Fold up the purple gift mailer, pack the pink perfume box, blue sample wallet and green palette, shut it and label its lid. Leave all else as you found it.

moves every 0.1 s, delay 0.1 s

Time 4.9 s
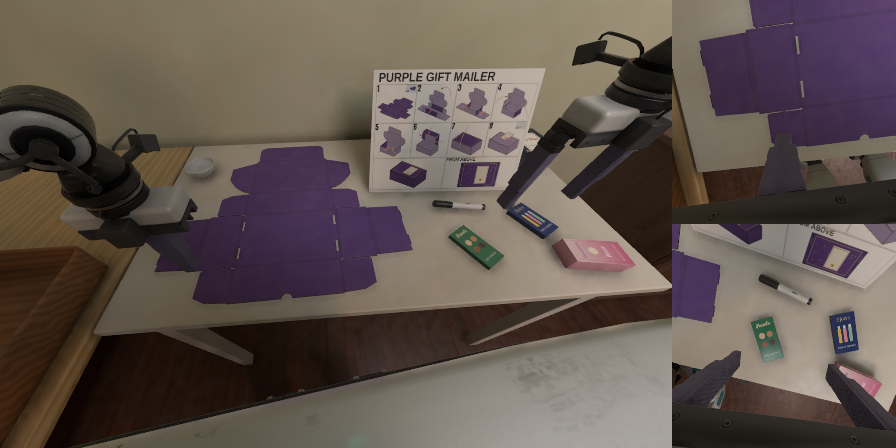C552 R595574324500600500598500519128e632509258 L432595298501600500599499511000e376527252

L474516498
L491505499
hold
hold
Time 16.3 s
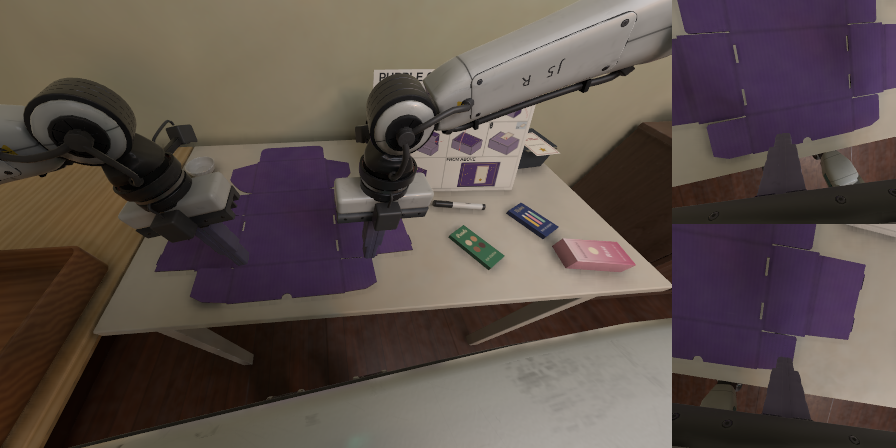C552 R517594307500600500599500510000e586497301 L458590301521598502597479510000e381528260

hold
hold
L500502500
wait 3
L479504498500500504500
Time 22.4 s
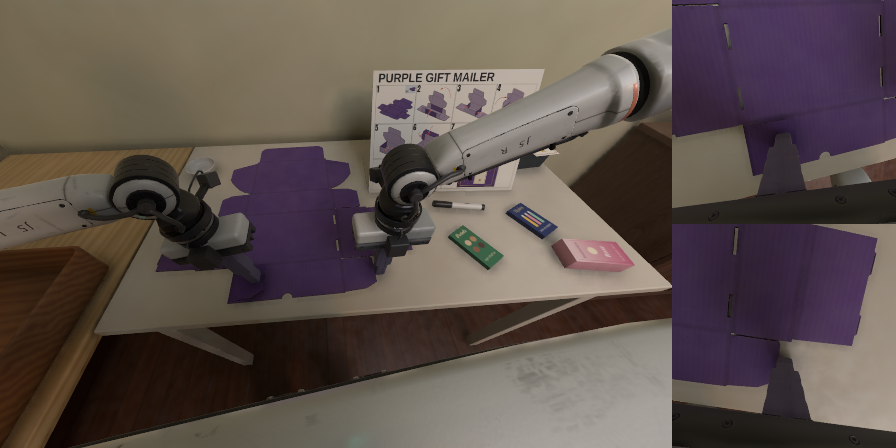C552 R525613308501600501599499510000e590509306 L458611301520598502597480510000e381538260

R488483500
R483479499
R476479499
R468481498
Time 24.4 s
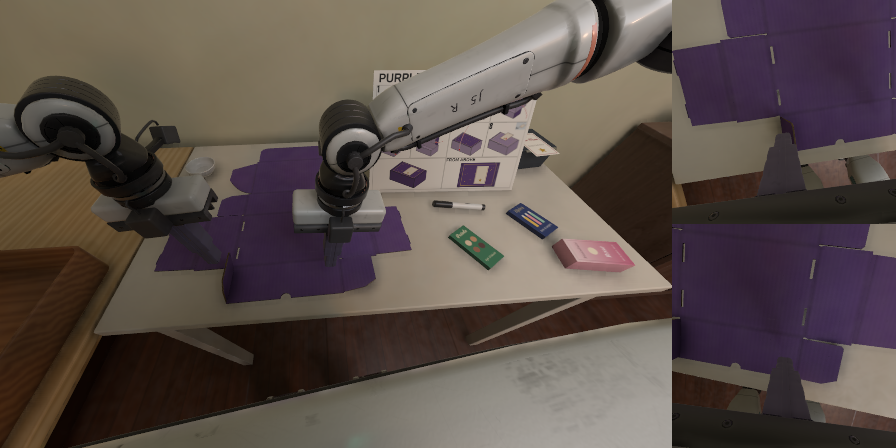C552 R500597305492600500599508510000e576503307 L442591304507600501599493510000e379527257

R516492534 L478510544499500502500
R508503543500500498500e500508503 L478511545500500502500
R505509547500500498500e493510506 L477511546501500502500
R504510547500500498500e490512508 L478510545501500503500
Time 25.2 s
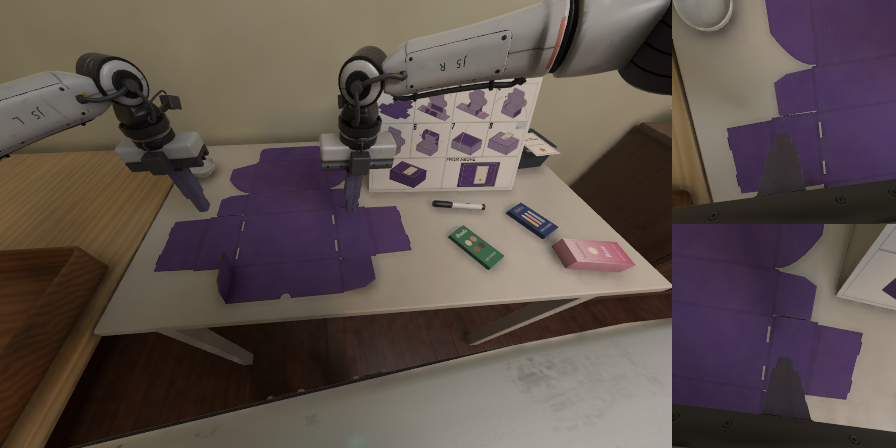C552 R510596340497600499599503510000e577509309 L422598342503600499599498510000e392530273

R504509546501500498500 L487506527
R504509545
R502505528 L499501502
R501502510
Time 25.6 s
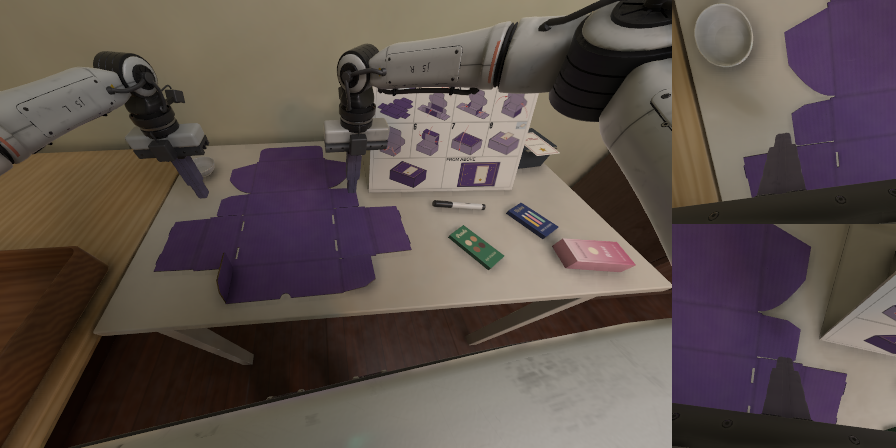C552 R511600360500600499599500510000e567517313 L416600353500600499599500510000e402532280

hold
hold
hold
hold
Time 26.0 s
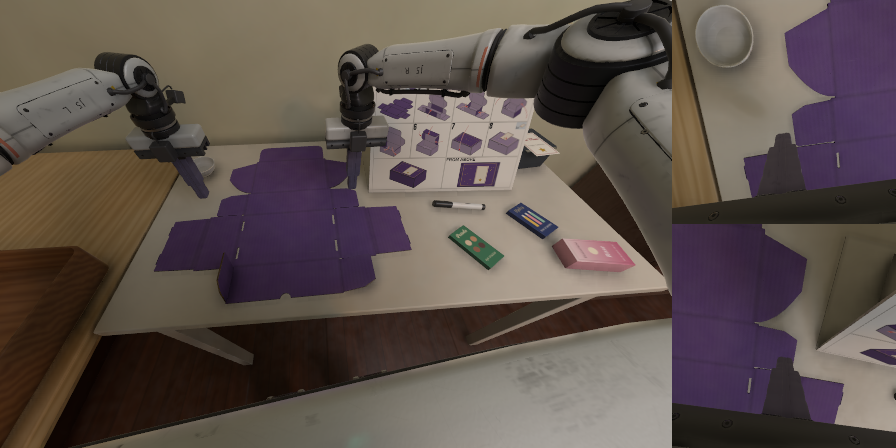C552 R512600362500600500600500510000e566518313 L416601353500600500599500510000e402532280

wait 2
L500500499
hold
L500500500
hold
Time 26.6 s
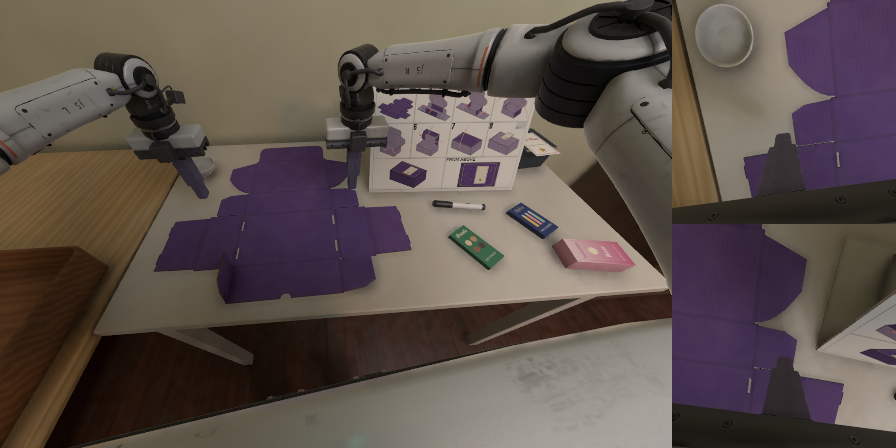C552 R512600362500600500600500510000e566518313 L416601353500600500599500510000e401532279

R499509501 L501509501
R498526501 L501526501
R498536501 L501535501
R499530502 L501527501
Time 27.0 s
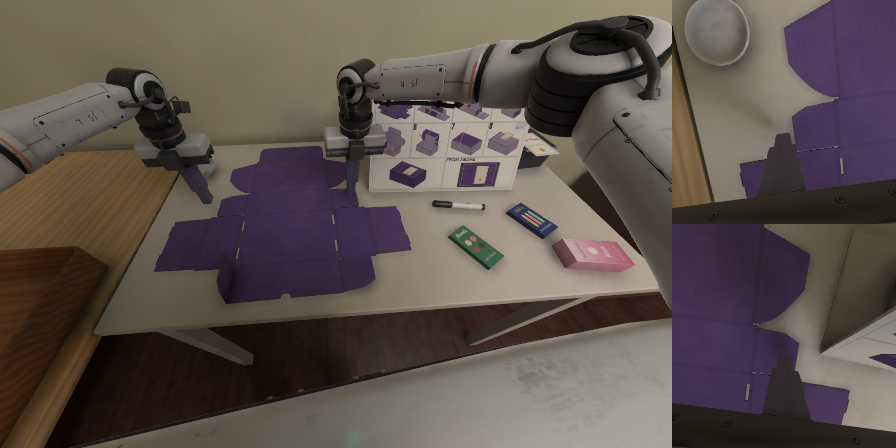C552 R511608363500600500600500510000e565521314 L417608353500600500599500510000e402534280

R499517501501500500500 L501515501
R500509500 L502506500
L504503501
L507503501
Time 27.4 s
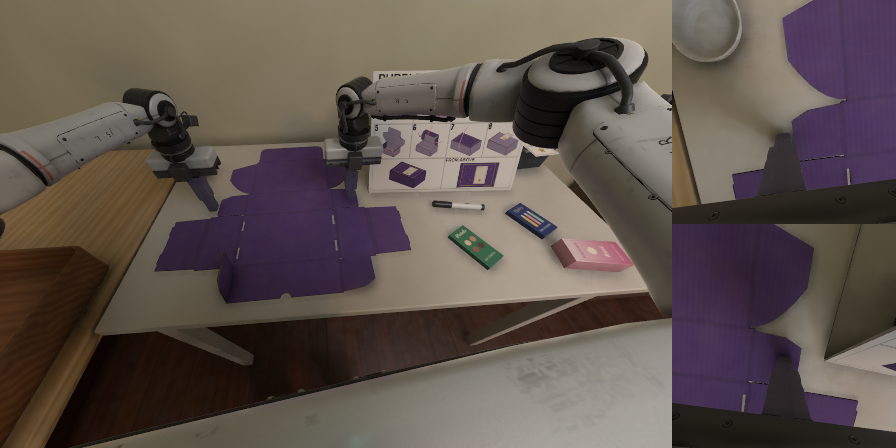C552 R511612364500600501600500510000e564525315 L417613354500600500599500510000e403538281

L509501502
L508499502
L505495502
L506489501
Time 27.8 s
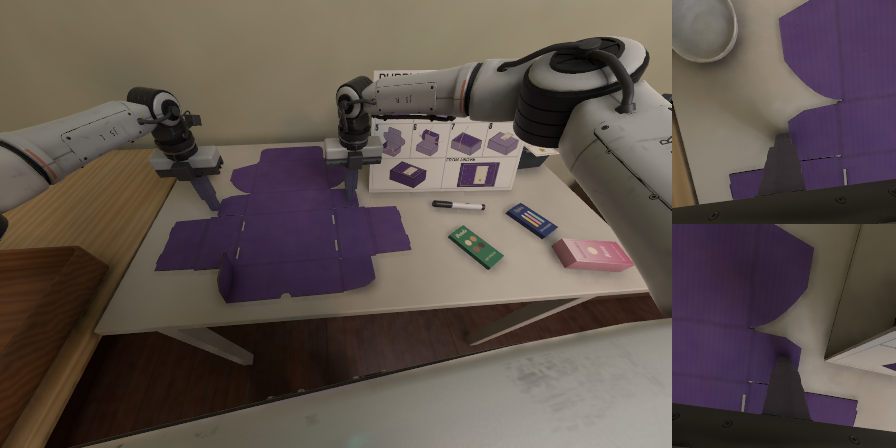C552 R511612364500600501600500510000e564525315 L418613354499600500599501510000e404538281

L509485502
L513483502
L519482503
L527482503
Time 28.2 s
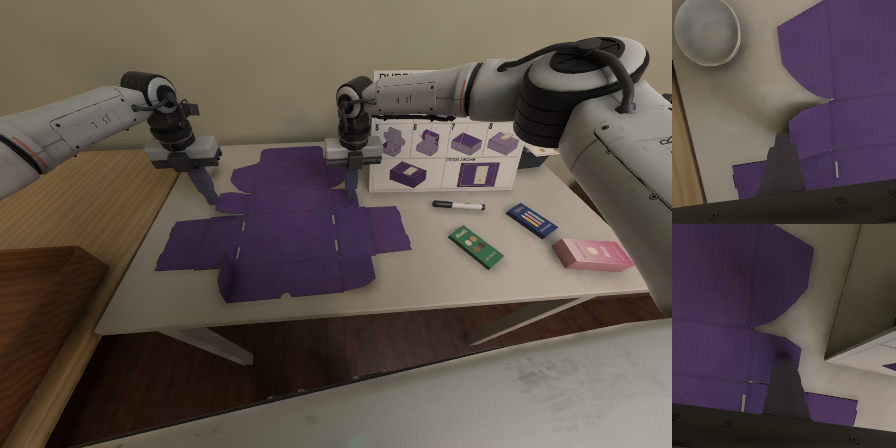C552 R511612364500600501600499510000e565525315 L420606354498600500599502511000e404535282

L534485504500501497500
L540491504500501496500
L543499505500501494500
L536502505500500493500
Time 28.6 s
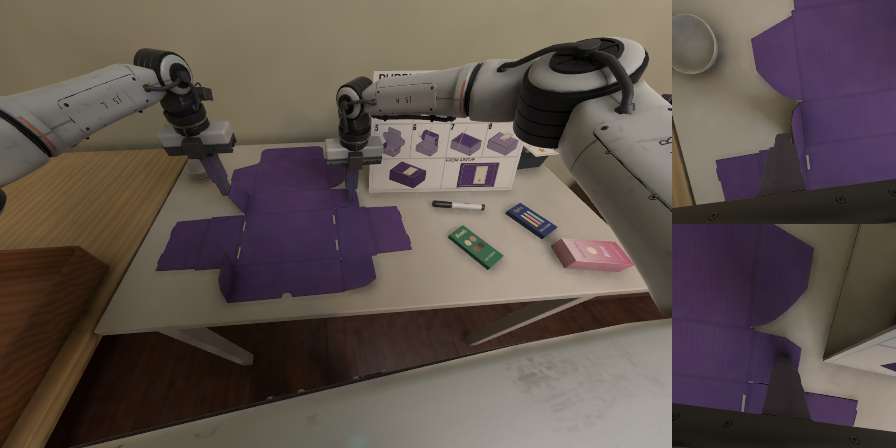C552 R511612364500600501600499510000e564525315 L433600355501600500600499510000e408532284

R499509499 L533506504501500491500
L531513504501500491500
L527518504501500492500
L521521503501500493500
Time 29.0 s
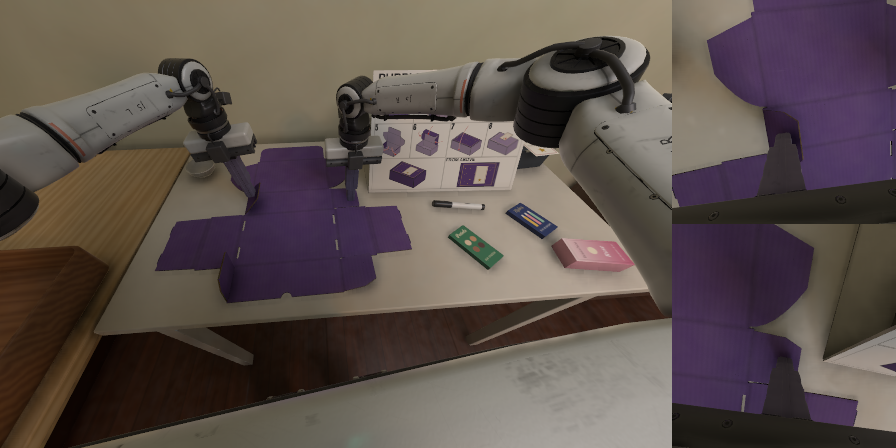C552 R511612364501600501600499510000e564525315 L447603357513599501599487510000e412535286

L514521502500500494500
L507518502500500496500
L503512501500500497500
L501506501
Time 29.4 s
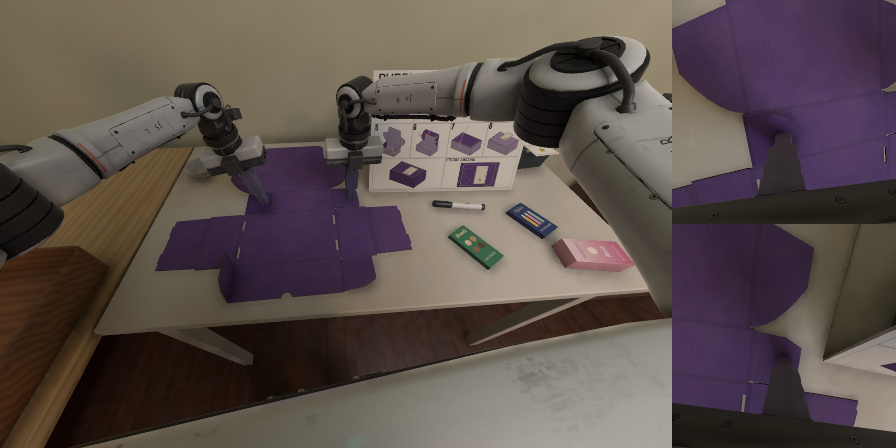C552 R511612364501600501600499510000e564525315 L452610357520598502598480510000e413540286

hold
hold
R500501499e500496500 L500506501500500500500
R505495500
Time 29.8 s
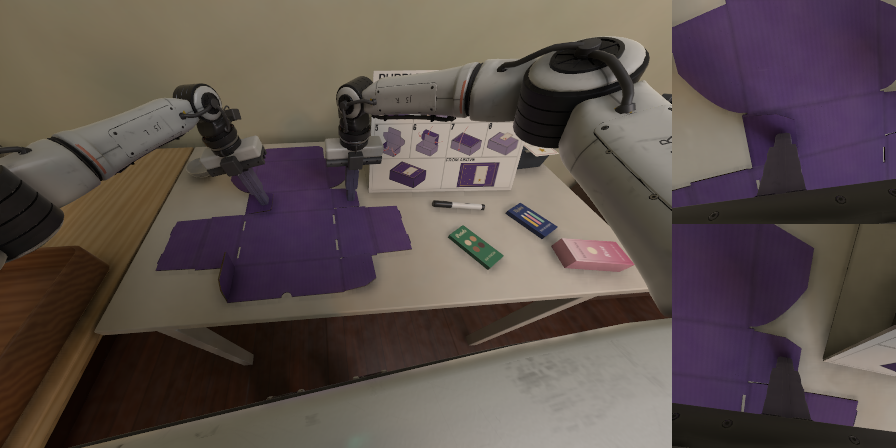C552 R511612364500600501600499510000e564525315 L452611358521598502597479510000e413541286

R517495501
R527499503
R520506503
R506509502
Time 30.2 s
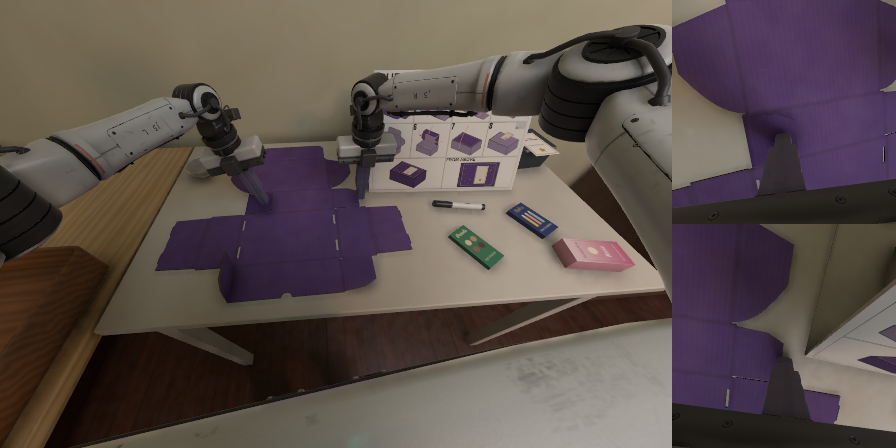C552 R519611364500600501600500510000e570523314 L452610357521598502597479510000e413540286

R499507501
R497503500
R494502500
R491502500
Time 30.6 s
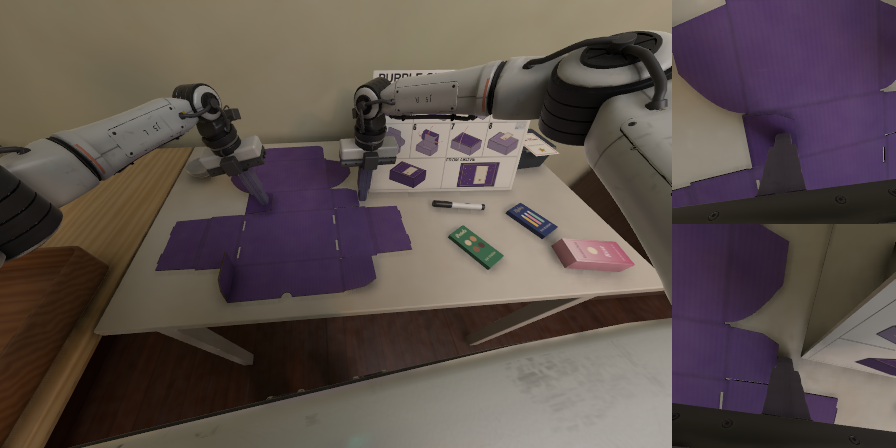C552 R520613364500600501600500510000e571524314 L452610357521598502597479510000e413541286

R492500500
R491497500
R491491499
R490486499 L502506500
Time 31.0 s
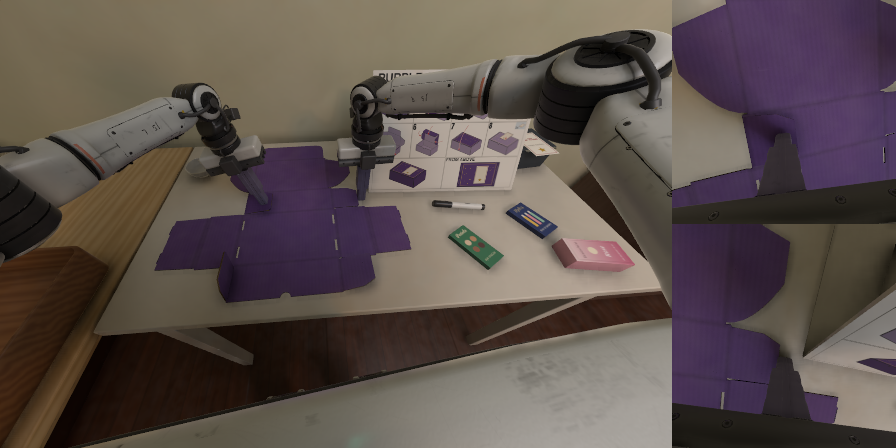C552 R519612364502600501600498510000e569523314 L452610357520598502597480510000e413540285

R486484499
R482482498
R475482497
R468484496
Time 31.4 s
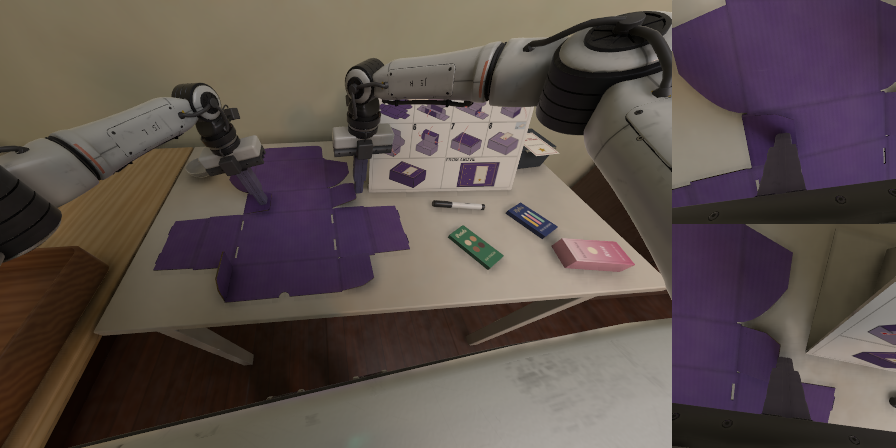C552 R516604364502600501600497509000e568520314 L451610358520598503598480510000e413540286

R462488495499499504500
R458496494499499506500
R462504496499500506500
R465503498499500508500e486503499
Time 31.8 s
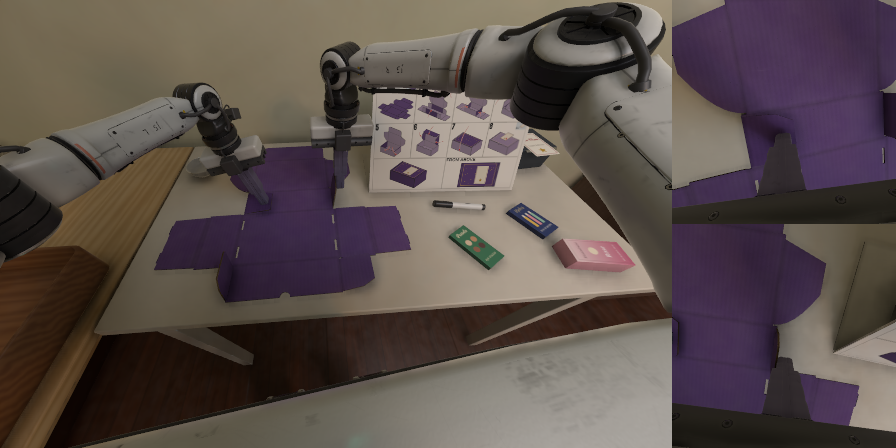C552 R502599362498600500599502510000e560519314 L452610358520598502597480510000e413540285

R468510498499500509500e489508501
R470516498499500509500
R477521498499500508500
R484522499500500507500
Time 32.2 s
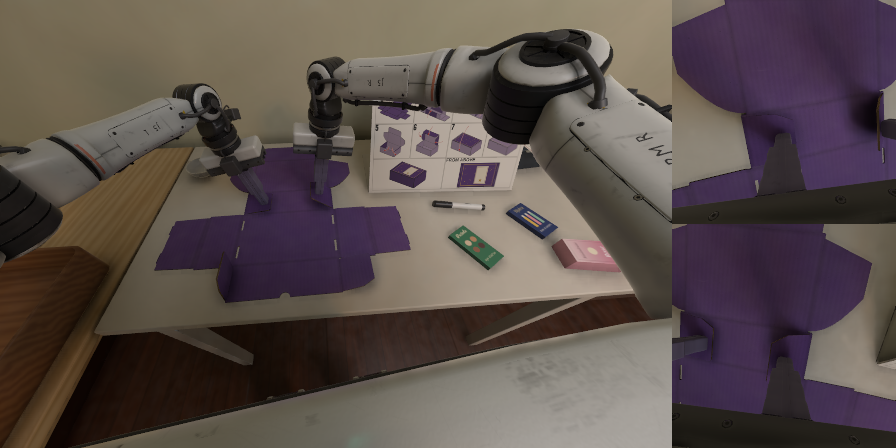C552 R488605361486599498599514510000e554523314 L452611358520598502597480510000e413540285

R491519500500500505500
R495514500500500503500
R498508500
hold
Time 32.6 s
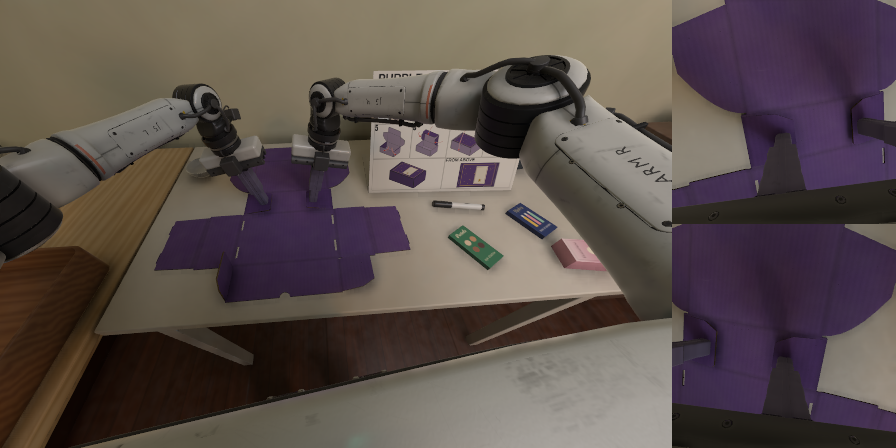C552 R485610361480598499597520510000e554528315 L452611358520598503597480510000e413541286

hold
R505489502500500496500 L495489500499500503500
R512473503500500493500 L487472500499501507500
R522462504501500492500 L476462500499500509500
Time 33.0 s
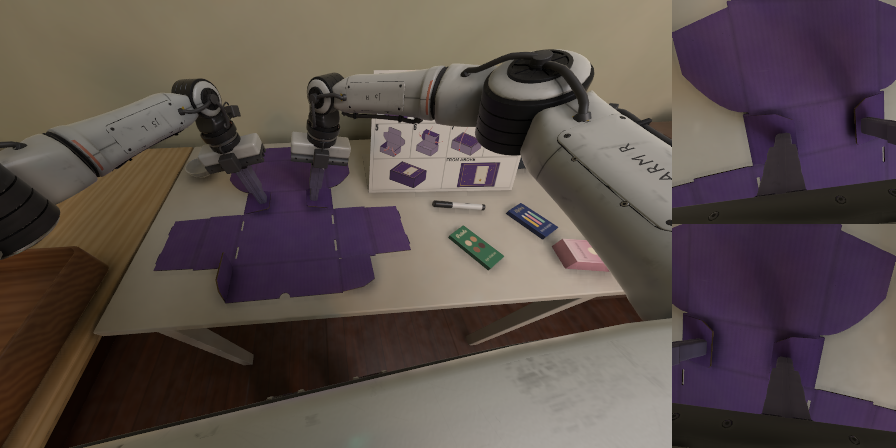C552 R486607360484599499598516510000e554527314 L451607357517599502598483510000e413539285

R530464501501500492500 L470464496499500509500
R533470494500500494500 L472471488
R531478484500500497500e533475495 L480479479e472485485
R527492470500500498500 L496493468500500499500
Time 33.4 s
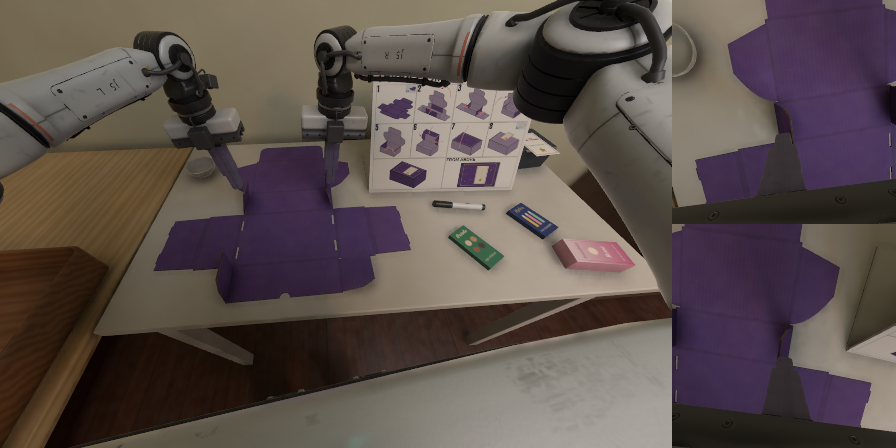C552 R499592359493600500599507510000e560517313 L439593354507600501599492509000e409530284

R524505460 L510507459500500498500
R523511456499500498500 L516514455499500498500
R522512455499500498500 L517514455499500498500
R522512455499500498500e527492490 L518514454500500497500
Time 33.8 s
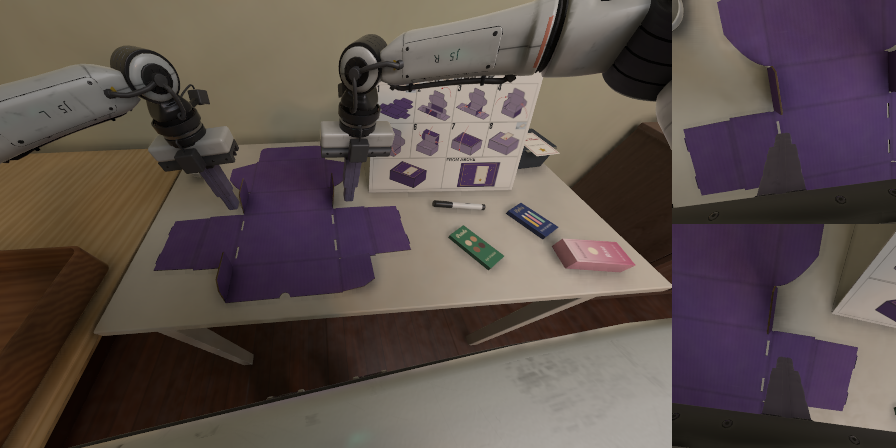C552 R508593344495600501599505510000e576510310 L442595338509600501599491509000e395529275

R522512455500500498500 L518515454
R522512455500500498500 L517515455499500497500
R522512455499500498500 L517514455499500497500
R522512455499500498500e518497491 L517514455499500497500e488505486
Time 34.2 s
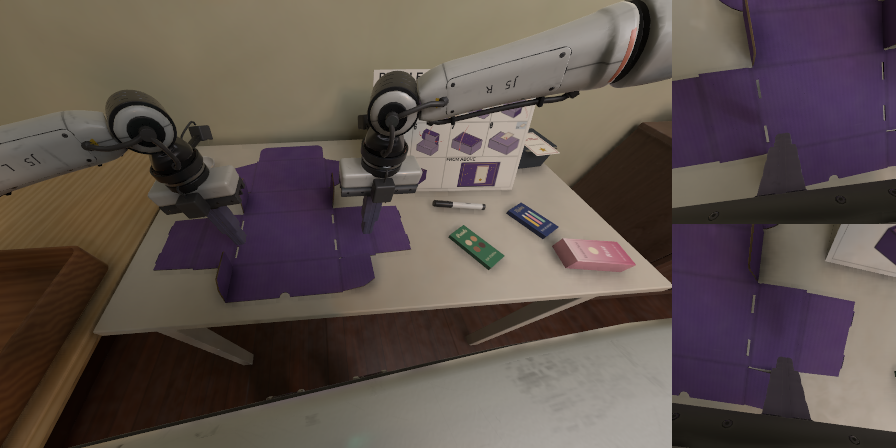C552 R519599322498600501600502510000e588507305 L450601316513599502599487509000e386533266

R520511458499500498500e515497492 L516514458e491504488
R512507474e508499496 L510508474e495503493
L503503491499500499500
hold
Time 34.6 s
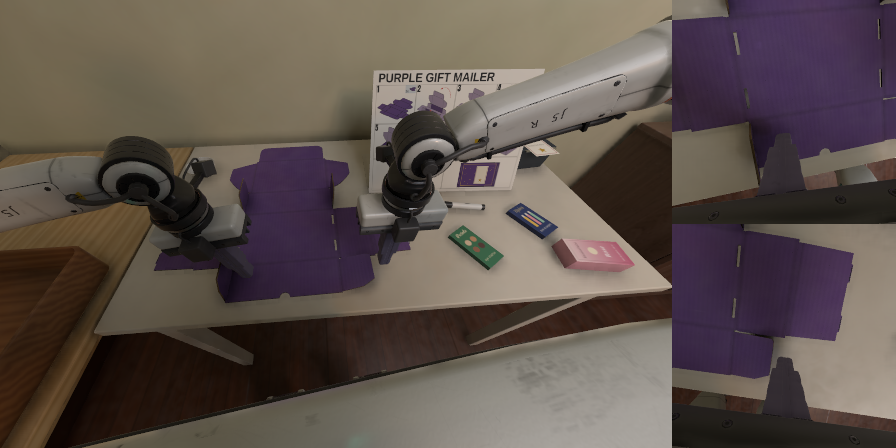C552 R526603308500600501600500510000e595506302 L456606302515599502598485510000e382535261

R500500500
R500501500 L501501501
R500511500 L501510500
R499520499 L501519499
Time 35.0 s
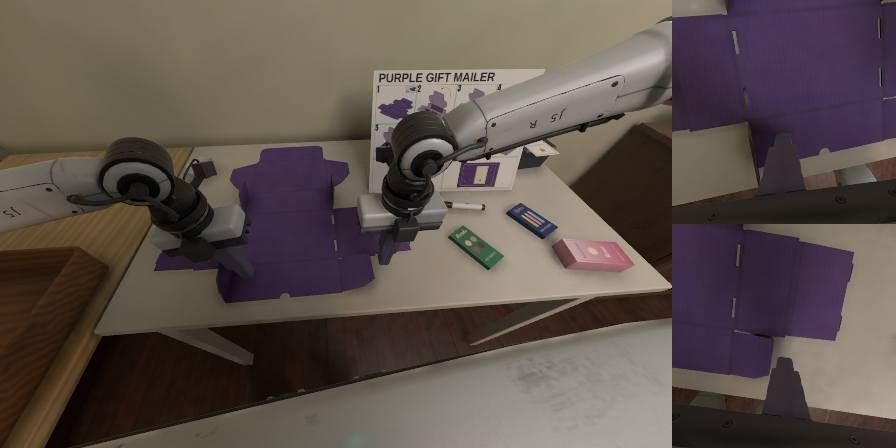C552 R526603308500600500600500509000e595506302 L456606302516599501598484510000e382535261

R498522499 L501521500
R497519499 L500518500
R493512499 L500511500
R490504500
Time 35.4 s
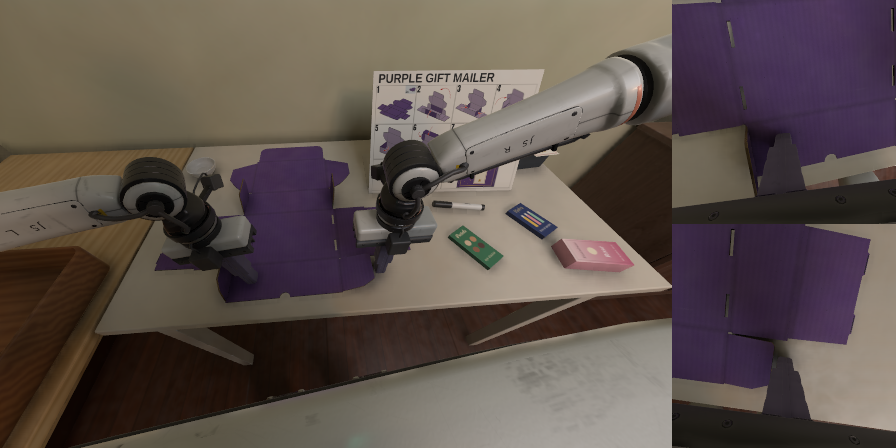C552 R525612308500600500600500509000e592511305 L456613302515599502598484510000e382539262

R491494501
R493486501
R490482500
R486481500e491487498
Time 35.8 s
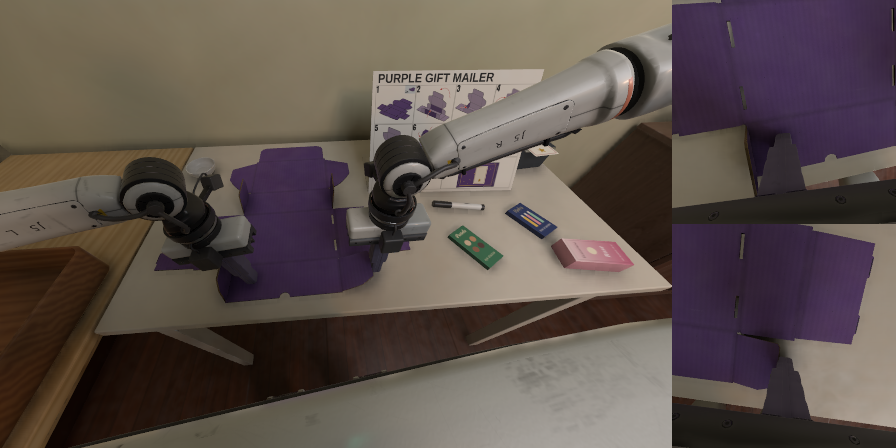C552 R522610308501600500600499510000e589510306 L456613302515599502598485510000e382539262

R480482500
R474483499
R469487499500500502500
R468492498500500503500
